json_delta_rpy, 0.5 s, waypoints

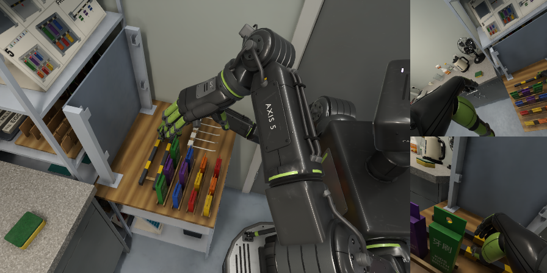R 550 -375 90, 27 32 -91, 96 -17 23, 22, tips 15 28 123, 21 65 125, 4 66 125, -12 69 122, -27 70 109. L 422 -67 583, 0 0 -100, -100 0 0, 96, tips 15 12 123, 21 -106 124, 4 -106 125, -13 -107 122, -28 -104 102. Base. Camera 418 304 1044, -2 -59 -80, -100 -2 4

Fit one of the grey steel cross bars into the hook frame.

{"right": {"position": {"x": -0.4, "y": -4.2, "z": -53.5}, "rotation": {"roll": 1.4, "pitch": 1.0, "yaw": -1.0}, "grip": 0.29, "thumb": {"thumb_x": -0.1, "thumb_y": -3.0, "thumb_z": 1.1}, "index": {"index_x": 0.0, "index_y": 3.4, "index_z": 0.6}, "middle": {"middle_x": 0.0, "middle_y": 1.4, "middle_z": -0.3}, "ring": {"ring_x": 0.0, "ring_y": 0.2, "ring_z": 0.0}, "little": {"little_x": 0.1, "little_y": -0.2, "little_z": 0.0}}, "left": {"position": {"x": 0.3, "y": 0.0, "z": -0.2}}}
